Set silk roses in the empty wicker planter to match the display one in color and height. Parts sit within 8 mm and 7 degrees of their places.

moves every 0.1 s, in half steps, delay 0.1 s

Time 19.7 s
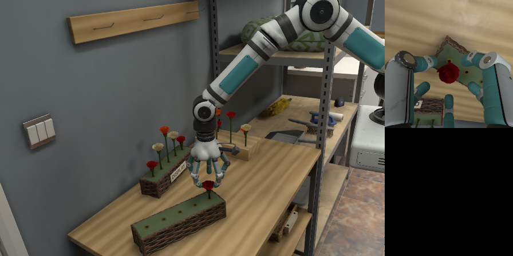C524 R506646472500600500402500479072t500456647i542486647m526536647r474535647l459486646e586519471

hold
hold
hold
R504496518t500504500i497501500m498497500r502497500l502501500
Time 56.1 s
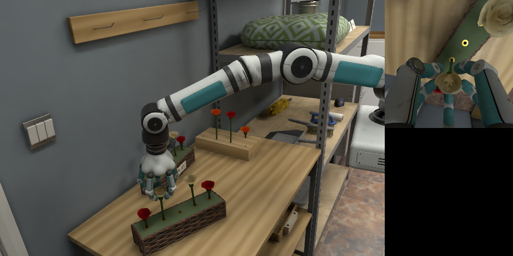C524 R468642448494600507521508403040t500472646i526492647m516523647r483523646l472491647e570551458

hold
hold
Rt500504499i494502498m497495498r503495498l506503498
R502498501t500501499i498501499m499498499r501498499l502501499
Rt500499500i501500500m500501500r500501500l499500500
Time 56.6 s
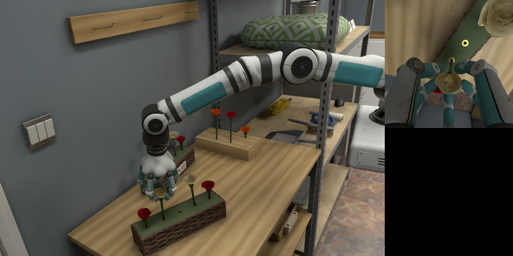C524 R468642448494600507521508403041t500472646i526492647m517523647r483523646l472491647e570551458

R504494501
R504478501t500499500i501500500m500501500r499500500
R503464502t500499500m501501500r499500500l499500500
R508454509t500497500i503499500m502502500r498502500l497499500
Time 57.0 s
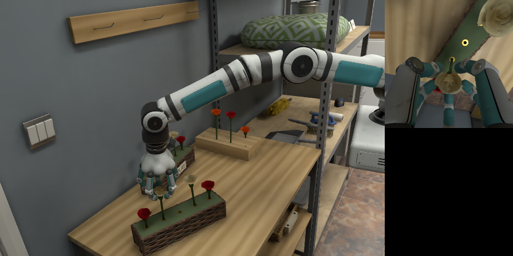C524 R468639448494600507521508403044t500470647i527491647m517524647r482524647l471491647e570550458

R513452520500502500500t500494500i507497500m504505500r496505500l494498500
R523460547500504500500t500492500i509497500m505506500r495507500l493498500
R532474574500506500500r497505500
R536484592501506498500
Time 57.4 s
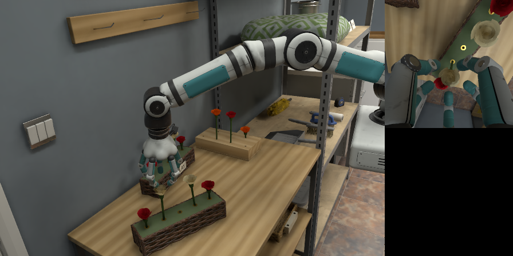C524 R471631456494600507519508402057t500463647i534489647m521529647r478529647l465489647e573542460

R539490599501508498500
R540494600501510498500
R540494600501510498500
R540494600500510500500
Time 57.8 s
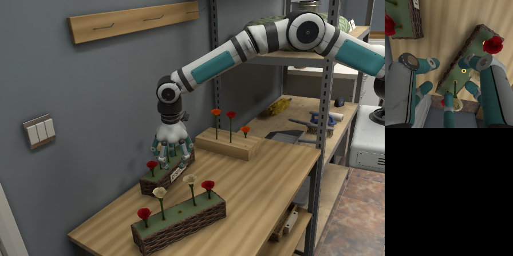C524 R479629477495600508513508401061t500461647i537488647m523531647r477531647l463488647e578531470

R540494600500510500500
R540494600501512498500
R540494600501512498500
R540494600501512498500
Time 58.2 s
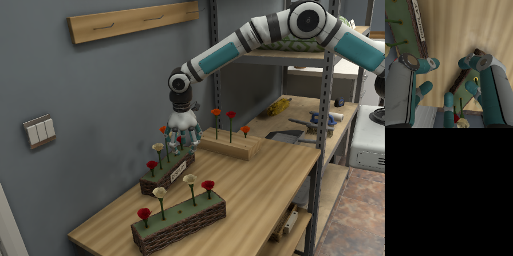C524 R488628500496600508504508400061t500461647i537488647m523531647r477531647l463488647e582525479

R540494600501512498500
R540494600501512498500
R540494600501512498500
R540494600501512498500
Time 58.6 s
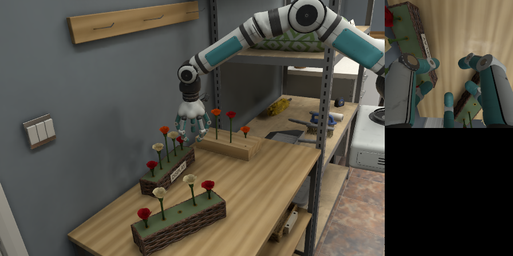C524 R497628525498600509494509401061t500461647i537488647m523531647r477531647l463488647e587522491

R540494600501512498500
R540494600501512498500
R540496600501512498500
R538494600503512500500
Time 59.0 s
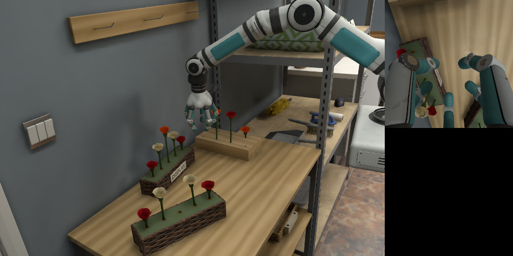C524 R505627544500600509486509401061t500461647i537488647m523531647r477531647l463488647e589523498

R539494601503512500500
R540494600501510498500
R540496600501510498500
R540494600500510500500
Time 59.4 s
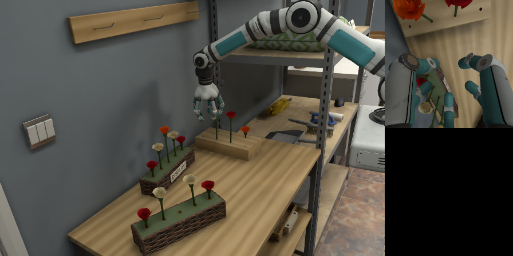C524 R513626566502600510478510403061t500461647i537488647m523531647r477531647l463488647e592526507

R539494599500508500500
R538494593501508498500
R534496585501506498500
R527496565502504501500
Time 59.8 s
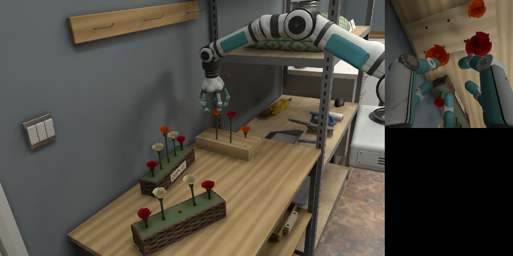C524 R521625588503600509472510405061t500461647i537488647m523531647r477531647l463488647e594532518

R519498542502504501500
R510496517
R503498502
R501498498
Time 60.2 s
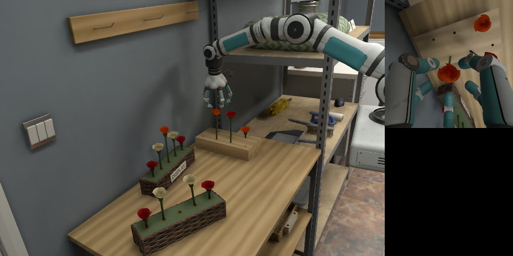C524 R524625596503599510470510405061t500461647i537488647m523531647r477531647l463488647e595537523

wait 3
R501498498
R501498496
hold
hold
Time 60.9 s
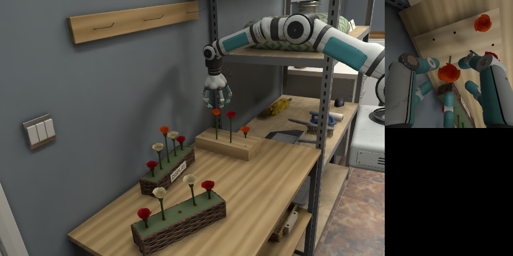C524 R524625595503599510470510405061t500461647i537488647m523531647r477531647l463488647e595537523

hold
R500508500499500502500
R497518500499500504500
R497530500
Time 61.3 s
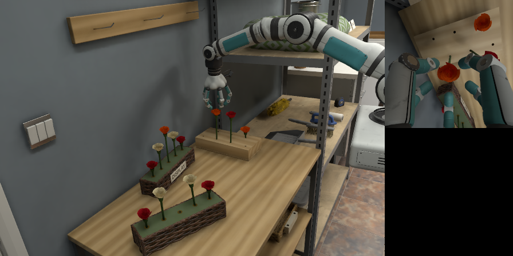C524 R524626595503600510470510405061t500461647i537488647m523531647r477531647l463488647e595537523

R500534500500500503500t500502500i497501500m498498500r501499500l503500500
R500530500t500505500i494502500m496495500r503496500l506502500
R503522500t500508500i491503500m494493500r505493500l509503500
Rt500510500i490503500m494491500r507491500l510503500
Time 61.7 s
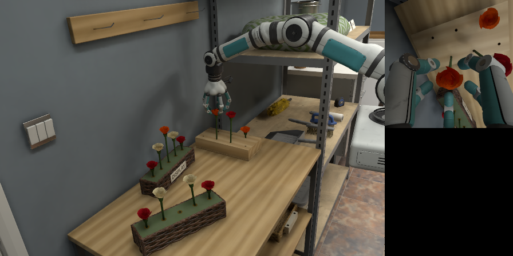C524 R523633595501600510470509405057t500463647i535489647m521529647r478530647l465489647e594539524

R504502498t500505500i494502500m496495500r503496500l506502500
Rt500505500i494502500r503496500l506502500
R501498498t500503499i495502498m497496498r502497499l505501498
Rt500506497i491503495m494491495r505493496l510503495
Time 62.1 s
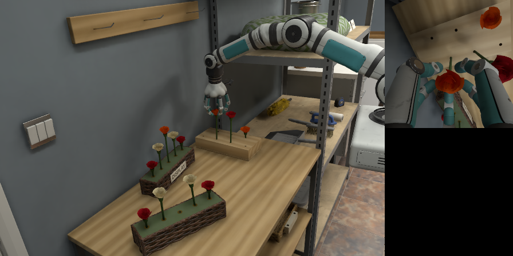C524 R523635595501600510470509405043t500471647i528491648m517524648r483524647l472491648e594540524

R501496498
R503482500
R504466498i492503497l508503497
R506444499m495493497
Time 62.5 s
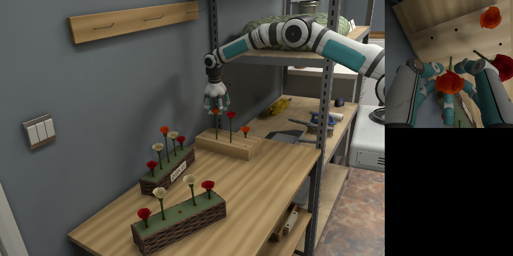C524 R523633595501600510470509405040t500472646i526491646m516523647r483523646l473491647e594539524

R504428498
R501424488
R498432473500498500500
R486448445
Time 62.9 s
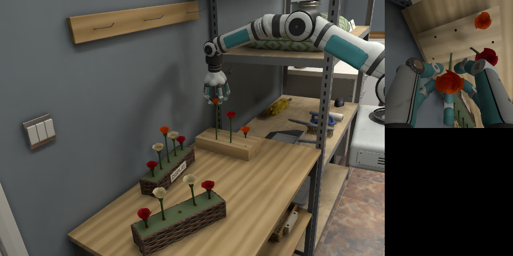C524 R523620594500600510470509405040t500472646i526491647m516523647r483523646l473491647e596533521

R478464419500496500500
R473480402
R471490398498496499500
R471496398498496499500
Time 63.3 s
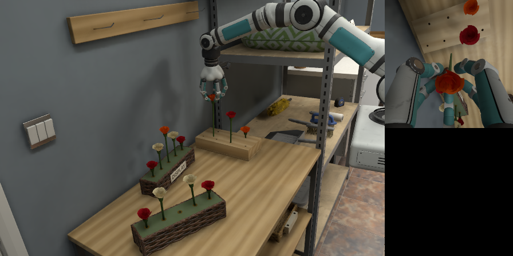C524 R518611578500599510472510405040t500472646i526491647m516523647r483523646l473491647e597523512

R471498398500496500500
R471498398500496500500
R472498397498496499500
R472498397498494499500
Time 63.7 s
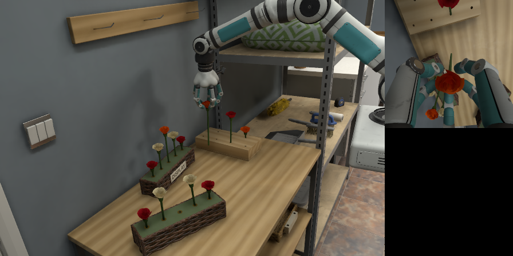C524 R511611556500599510475510404040t500472646i526491647m516523647r483523646l473491647e596518502

R471496398
R471498401500496500500
R472498400498494499500
R471498398498494499500
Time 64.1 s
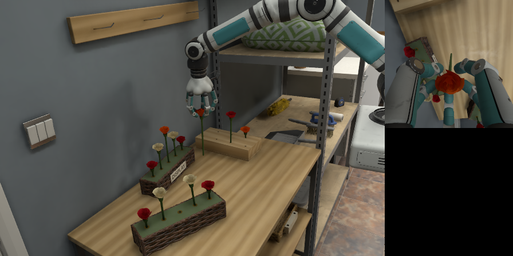C524 R504611533501599510479510403040t500472646i526491647m516523647r483523646l473491647e594515492

R471496398500494500500
R472498400500494500500
R472498400
R472498400497496500500
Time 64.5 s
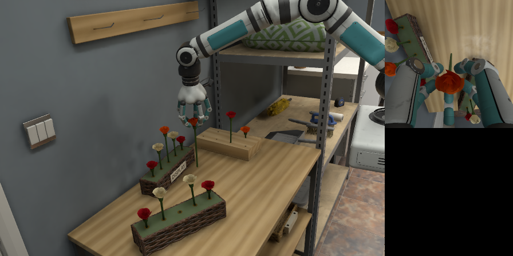C524 R497611510501599511483511402040t500472646i526491647m516523647r483523646l473491647e591515483

R471498401497494500500
R471498401500496500500
R471496398500496500500
R472496397500496500500
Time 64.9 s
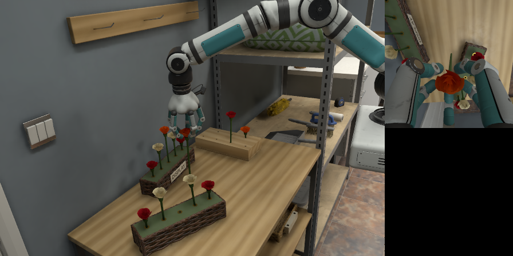C524 R490611488501599510486510402040t500472646i526491647m516523647r483523646l473491647e587519474

R472498400500496500500
R475498406498496499500
R476498415m496492496l508504496
R482498437499498502500
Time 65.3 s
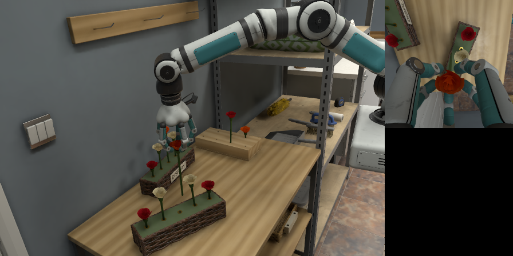C524 R483611465502599511489511401040t500472646i526491647m516523647r483523646l473491647e582525465

R491498458
R497496480
hold
hold
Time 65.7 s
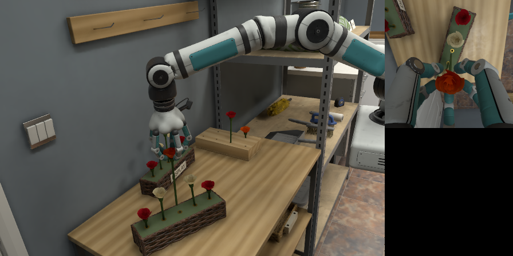C524 R480611455501599511490511401040t500472646i527491647m517523646r484523646l473492646e579530460

hold
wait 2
R505496504
hold
Ri493504497m494493497l508503497
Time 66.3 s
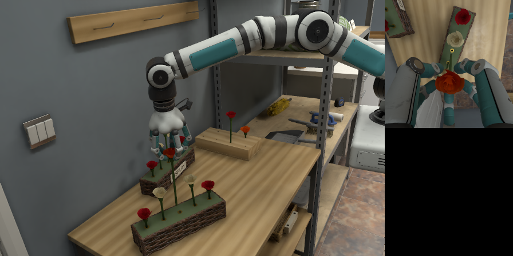C524 R480611455501599510490510401040t500472646i527491647m517523646r484523646l473492646e579530460

hold
hold
R508502503
R510506503
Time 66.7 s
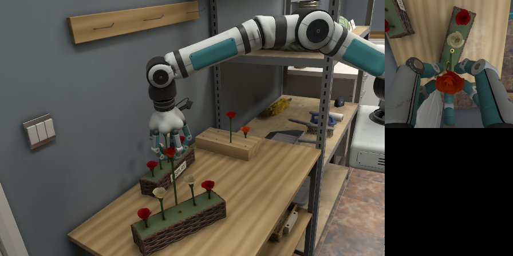C524 R480611455501599510490510401041t500472646i527492647m516523647r484523646l473492646e579529461

R510510503
R510514503
R509518502
R506518502
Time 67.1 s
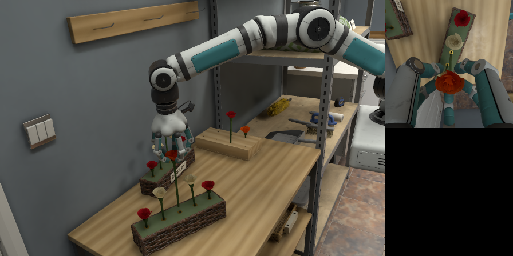C524 R481614456501599510490510401041t500472646i527492647m516523647r484523646l473492646e580528461

R504522501
R504524501
R502524501
R500524503
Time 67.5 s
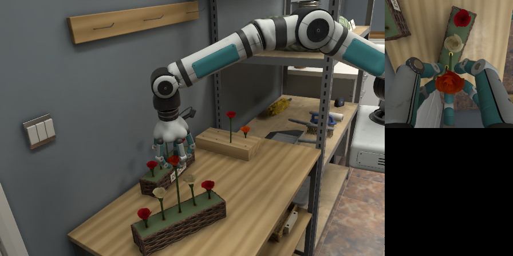C524 R482619456501599510490510401041t500472646i527492647m516523647r484523646l473492646e579529461

R500530503498500499500
R500534503
R500530503498500499500
R500518503
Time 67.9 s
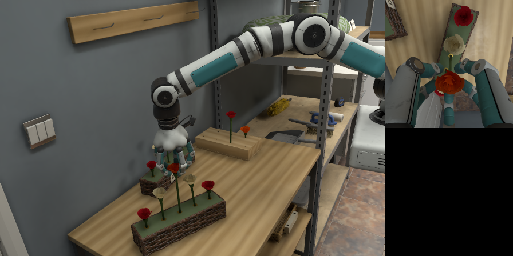C524 R481626456502600510490510401041t500472646i527492647m516523647r484523646l473492646e577533461

R503508502
Ri492504497m495491497
hold
hold
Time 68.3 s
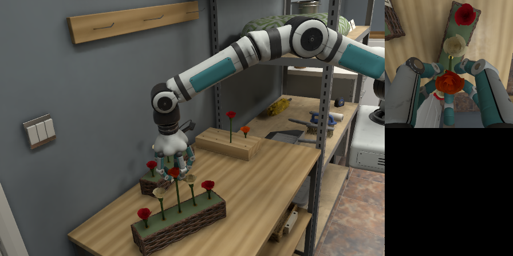C524 R481629456502600509490509401041t500472646i527492647m516523647r484523646l473492646e576534461

Rt500503499i494503497m496494497r503495498l506502498
R503498500t500501499i498501499m499498499r501498499l502501499
Rt500499500i501500500m500501500r500501500l499500500
hold
Rt500499500i501500500m501500500r500501500
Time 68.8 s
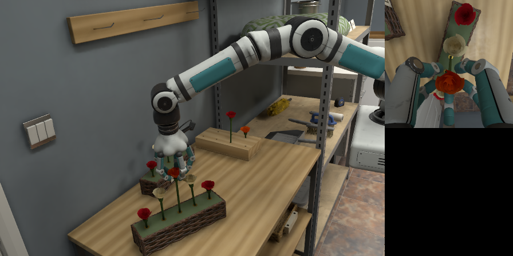C524 R481629456502600509490509401043t500471646i528491647m517524647r483524646l472491647e576534461

Rt500499500i501500500m501501500r499501500l499500500
Rt500497500i503499500m502502500r498502500l497499500
Rt500493500i507498500m505506499r496505500l493498500
Rt500492500i508497500m505507499r495506500l493497500
hold
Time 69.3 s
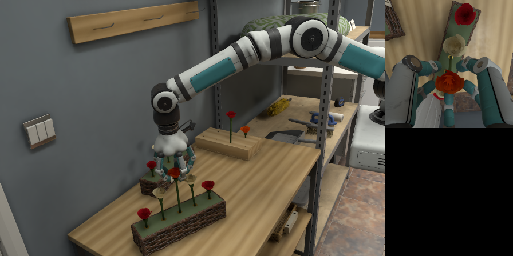C524 R481629456502600509490509401053t500465646i532490647m520528647r480528646l467490647e576534461

Rm502502500
hold
Rl499500500
hold
R503494502
R503480502
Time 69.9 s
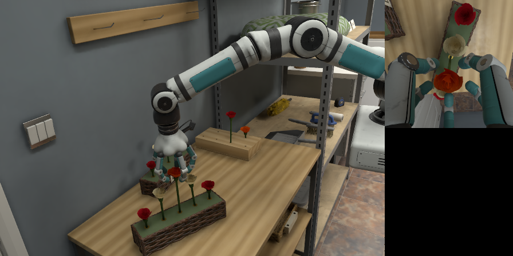C524 R481629456502600509490509401062t500461646i537488647m523531647r477531647l463488647e576534461

R504462501
R513450502
R527444508t500498501i502499500m501502500r499502500l498499500
R556448519t500494501i505498500m503505500r497505500l495498500
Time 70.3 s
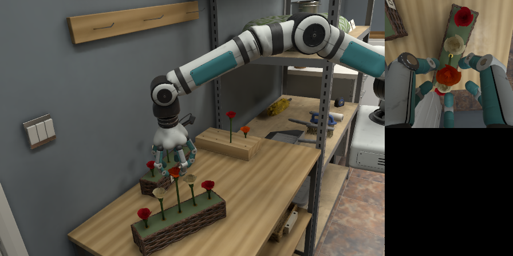C524 R482623456502600509490509401062t500461646i537488647m523531647r477531647l463488647e578531461

R582458531t500491500i508497499m505507500r495507500l492497499
R597464537t500489500i510497500m506509500r494509500l490497500
R601468538t500491500i509497500m506508500r494508500l491497500
R601470538m504505500
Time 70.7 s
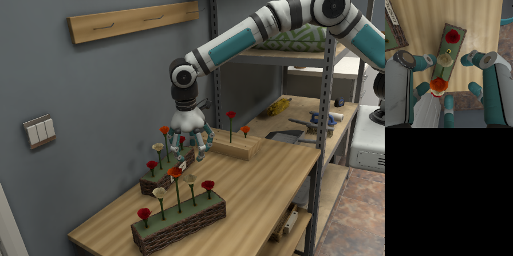C524 R497613462502600509490509401078t500452647i544485647m527538647r473538647l456486646e592514464

R600472537
R597474537
R591476533l499500500
R568480526
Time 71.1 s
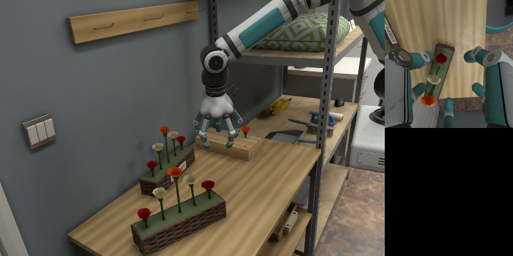C524 R519607470502600509490509401090t500447647i550484647m531542647r469543647l450484647e610500468

R545486516
R521494508
R508498503
hold
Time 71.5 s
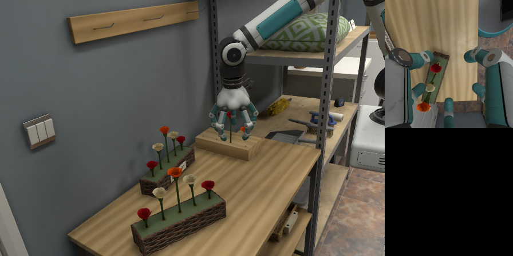C524 R529605474502600509490509401090t500447647i550484647m531542647r469543647l450484647e619495469

hold
hold
hold
hold
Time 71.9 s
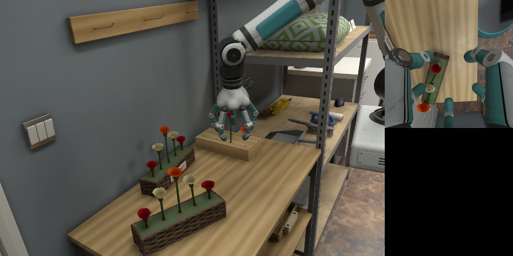C524 R530605474502600509490509401090t500447647i550484647m531542647r469543647l450484647e619495469

hold
hold
hold
hold
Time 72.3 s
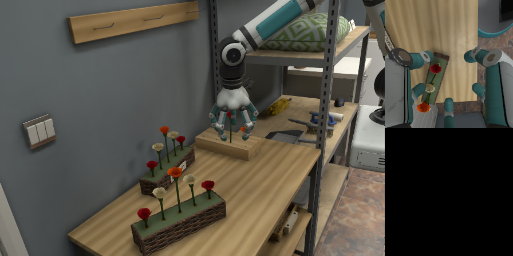C524 R529605474502600509490509401090t500447647i550484647m531542647r469543647l450484647e619495469

done
